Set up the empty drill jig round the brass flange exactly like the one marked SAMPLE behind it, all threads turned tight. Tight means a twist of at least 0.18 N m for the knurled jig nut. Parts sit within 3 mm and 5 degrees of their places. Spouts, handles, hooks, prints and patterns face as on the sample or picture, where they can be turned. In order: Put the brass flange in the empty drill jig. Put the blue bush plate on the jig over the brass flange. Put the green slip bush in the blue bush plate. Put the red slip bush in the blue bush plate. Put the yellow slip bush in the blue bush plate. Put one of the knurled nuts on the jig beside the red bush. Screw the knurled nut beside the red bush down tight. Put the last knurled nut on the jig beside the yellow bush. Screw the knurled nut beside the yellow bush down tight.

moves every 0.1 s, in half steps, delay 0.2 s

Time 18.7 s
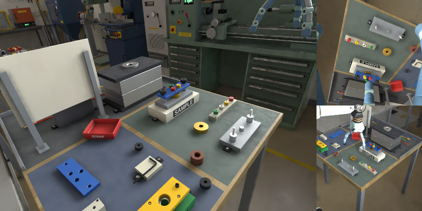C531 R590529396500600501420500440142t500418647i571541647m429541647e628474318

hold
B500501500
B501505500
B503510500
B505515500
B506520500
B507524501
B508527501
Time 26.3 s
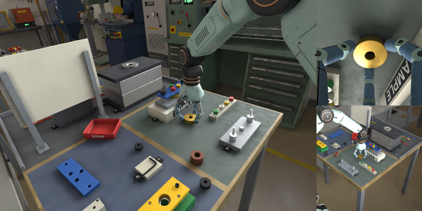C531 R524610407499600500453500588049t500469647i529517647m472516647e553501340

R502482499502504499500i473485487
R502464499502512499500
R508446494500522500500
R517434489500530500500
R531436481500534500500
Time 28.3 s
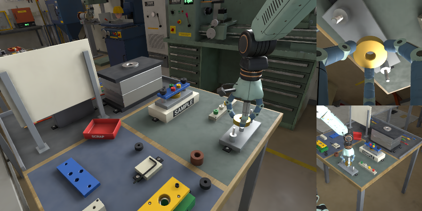C531 R565599381499600500534500594047t500470646i529517646m473516646e570480316

hold
hold
R500498500
R500500497
R499504496
R499506498
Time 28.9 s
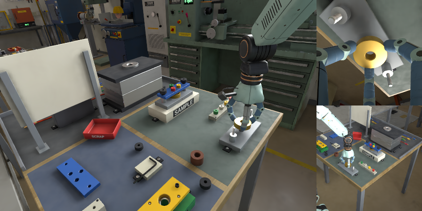C531 R565601381500600500533500594047t500470646i529517646m473516646e570480316

R500508500
R502508499
R502508499
R500508500
R500512500t500511496i485493495m514491495
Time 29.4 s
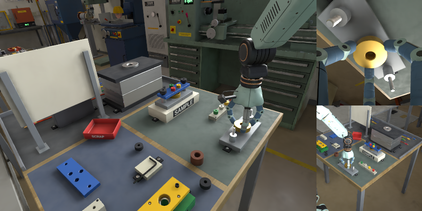C531 R565604380500600500533500594047t500469646i529517646m473516646e570481318

R500512500t500499500i500500501m501500500
R500506500t500498500i502501500m498501500
Rt500496500i504502500m497502500
Rt500493500i506503500m494504500
R500502500t500493500i506503500m494504500
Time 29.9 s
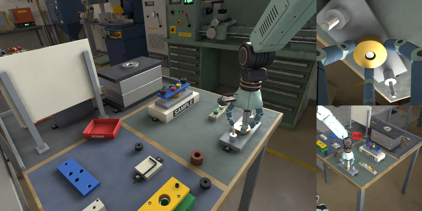C531 R565606380500600500533500594052t500467646i531518647m471517647e569482319

Ri502501500m496502500
R500498500t500498500
R500482500
R500464500t500494500i505503500m495503500
R500446500t500482500i516509500m484509500
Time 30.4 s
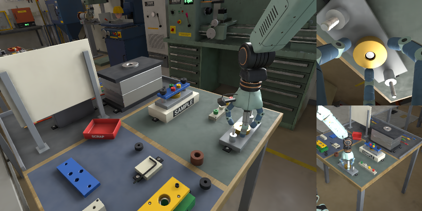C531 R565605380500600500533500594064t500460646i535520647m465520647e569481319

R500436500t500476500i521512500m479512500
R494442500
R483458496499502498500
R457474489499506498500
R430480483500508500500i501501500m499501500
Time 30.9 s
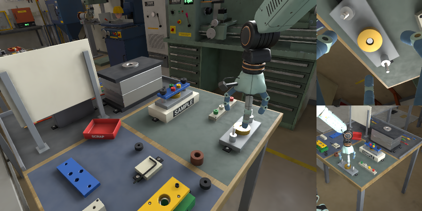C531 R563590380500600500534500594111t500436646i555531647m445531647e570477310

R408486478498508501500
R398492476498508501500
R396496476500508500500
R394498474501510502500
R393498472500510503500
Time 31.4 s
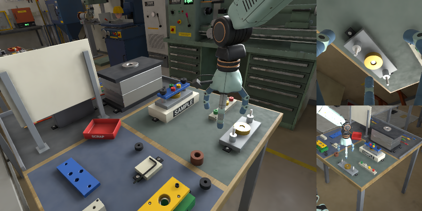C531 R539587374501600500541500591113t500435646i556532647m444532647e567477307

R393500475498510501500
R394500477498510501500
R393502475500510503500
R393500472500510503500
R396500473500508500500
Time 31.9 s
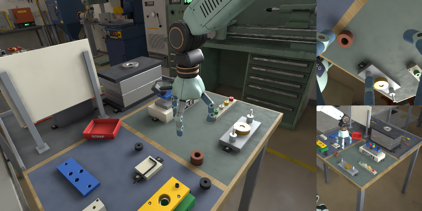C531 R512586368500600500549500587113t500435646i556532647m444532647e560479309

R393500475500508500500
R396500476500510503500
R396500476500510503500
R394500474498510501500
R393502472500510500500
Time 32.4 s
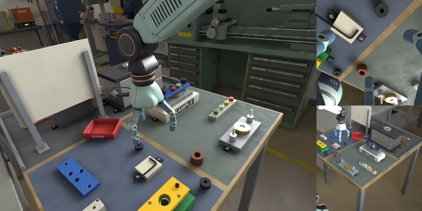C531 R480586360500600500558500582113t500435646i556532647m444532647e544487314

R394504474501508502500
R396508476500506503500
R398514476500506503500
R401526476
R404540476
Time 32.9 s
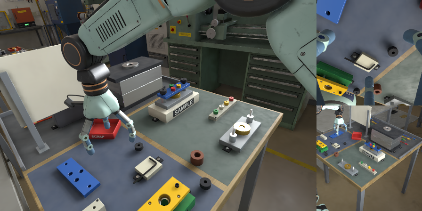C531 R451588353500600500564500577113t500435646i556532647m444532647e525501315

R424556481
R447564487
R471556493
R489540499
R498518501
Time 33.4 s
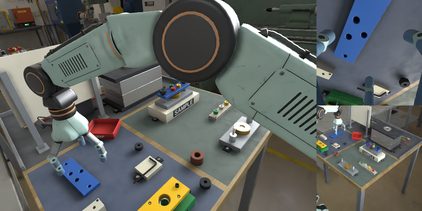C531 R433602348500600500564500577113t500435646i556532647m444532647e511518316

hold
R503500500500500500500
hold
R500500500
hold
R498508501
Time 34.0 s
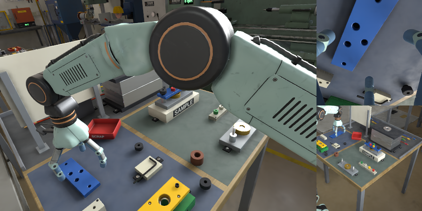C531 R433604349500600500564500577113t500435646i556532647m444532647e510519316

R498520504
R498526504t500506500i496498500m504498500
R498526501
R498520501i496498500
Ri496498500m504498500
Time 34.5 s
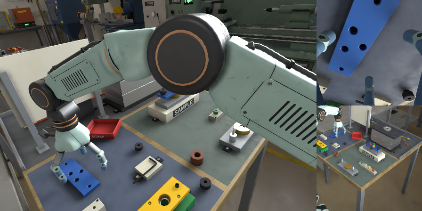C531 R433608349500600500564500577109t500438646i555531647m445532647e509521317

Rt500496500i496497500m504498500
Ri496497500m504498500
Ri496497500m504498500
Rt500499500i496498500m504497500
Ri496498500m504497500
Ri496498500m504497500
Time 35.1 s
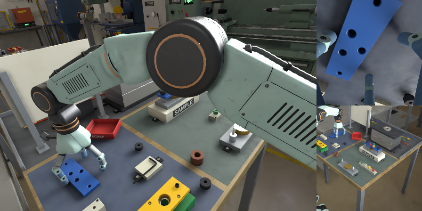C531 R433610349500600500564500577100t500437646i548527647m452528647e509522317

Ri496498500m504498500
Ri496498500m504498500
Ri496498500m504498500
Ri496498500m504498500
Ri496498500m504498500
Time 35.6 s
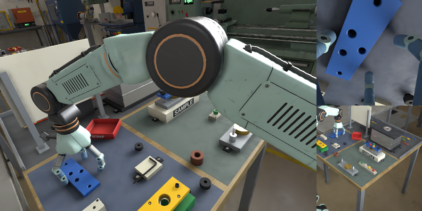C531 R433610349500600500564500577092t500437646i542524647m457525647e509522317

Ri496497500m504497500
Ri496497500m504497500
Ri496497500m504497500
Ri495498500m505498500
Ri495498500m505498500
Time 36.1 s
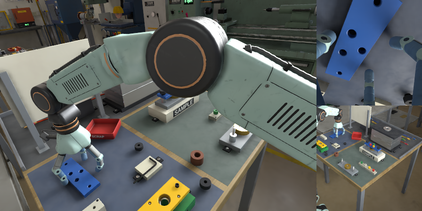C531 R433610349500600500564500577082t500437646i537521647m463521647e509522317

Ri495498500m505498500
Ri496497500m505497500
Ri496497500m505497500
Ri496497500m505497500
Ri495498500m505497500
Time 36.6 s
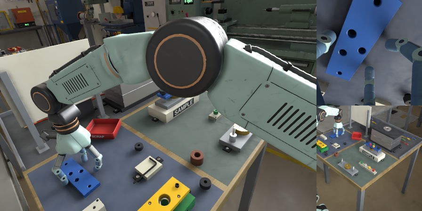C531 R433610349500600500564500577073t500437646i530517647m470518647e509522317

Ri495498500m505497500
Ri495498500m505497500
Ri496497500m505497500
Ri496497500m505497500
Ri496497500m505497500
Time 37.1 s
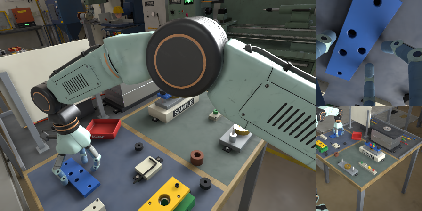C531 R433610349500600500564500577063t500437646i524515647m476514647e509522317

Ri495497500m505497500
Ri495497500m505497500
Ri495497500m505497500
Ri495497500m505497500
R500502500i495497500m505497500
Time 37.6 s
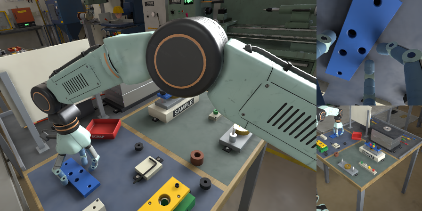C531 R433610349500600500564500577053t500437646i518510647m483510647e509522317

Ri495497500m505497500
R500504500i495497499m505497499
R500506500i495497499m505497499
R500506500i495497500m505497500
R500506500m504497500
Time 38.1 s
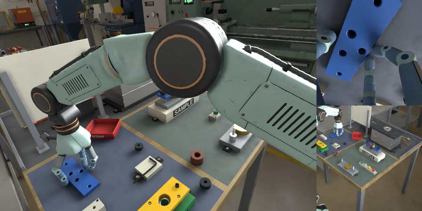C531 R433611349500600500564500577041t500437646i511506646m491506647e509522317

Ri496498500m504497500
Ri495497500
Rt500515500i490495494m510494494
Rt500528498i478488483m523487483
Rt500538494i468482469m533481468
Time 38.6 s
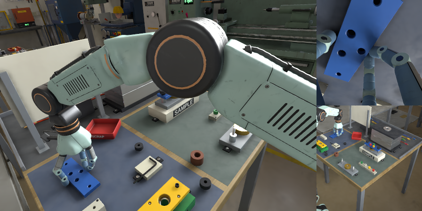C531 R433611350500600500564500577034t500439647i507503647m493503647e509522317

Rt500540492i466481465m535480464
Rt500540492i466480466m535480464
R501494502500498500500
R501478502500494500500
R507450502500486500500
R519422504500476500500
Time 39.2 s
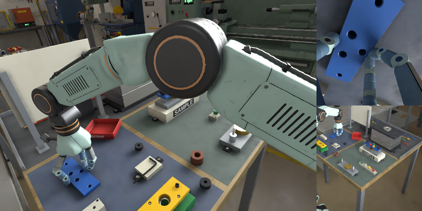C531 R433611349500600500564500577030t500443646i505504646m495504646e509522317

R542408512500468503500
R565418518498466501500
R583436524498464501500
R594456528500462500500
R600472528499462498500
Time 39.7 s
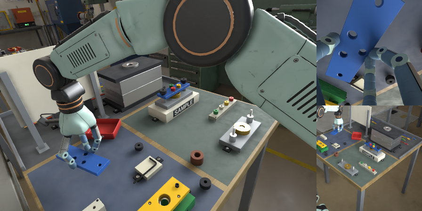C531 R444593352500600500541500591030t500443646i505504646m495504646e521505316

R603484529497464500500
R604490530497464500500
R604492530499464498500
R605494529499462498500
R605494529497462500500
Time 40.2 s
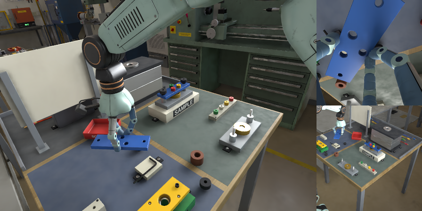C531 R471588360500600500506500600030t500444646i505504646m495504646e539491316

R603494529497464500500
R601494530500464500500
R604496530500462500500
R603496529499462498500
R604494530497462497500
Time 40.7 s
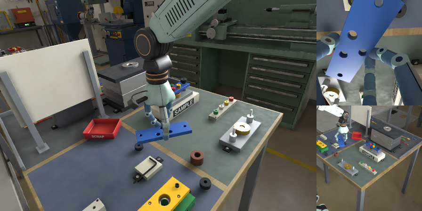C531 R500588368499600501471499596030t500444646i505504646m496504646e554483313

R603494529499462498500
R603496529499462498500
R603496529499464498500
R604496530500470497500
R601498530500480497500
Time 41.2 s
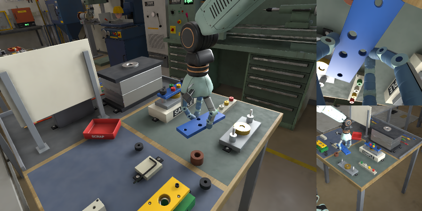C531 R528588376499600500439499579030t500444646i505504646m496504646e564479311

R600500528499490498500
R591502528
R571504522
R547508513
R524506506
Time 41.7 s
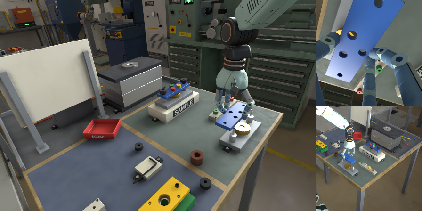C531 R553590383498600500429499571030t500444646i505504646m495504646e568479313

R507500502
R500496500
hold
hold
R502498499
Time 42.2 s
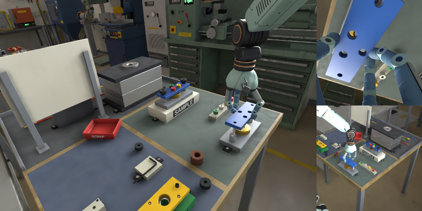C531 R560592385499600500429499571030t500444646i505504646m496504646e569479315

R503502500497500497500
R503504500
R502504499
R500504497
R500504497
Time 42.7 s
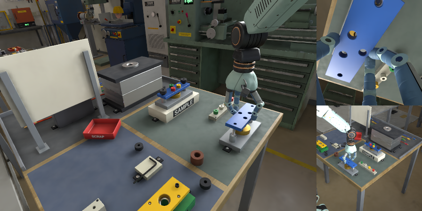C531 R560593385500600500429500571030t500444646i505504646m496504646e569480316

R500506500
R500506500
R500504500
R500504500
R500504500
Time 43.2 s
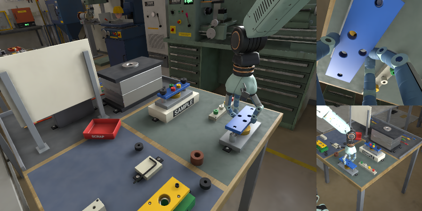C531 R560596385500600500429500571030t500444646i505504646m496504646e569481317

R500504500
R502504499
R502506499
R500506500
R500504500
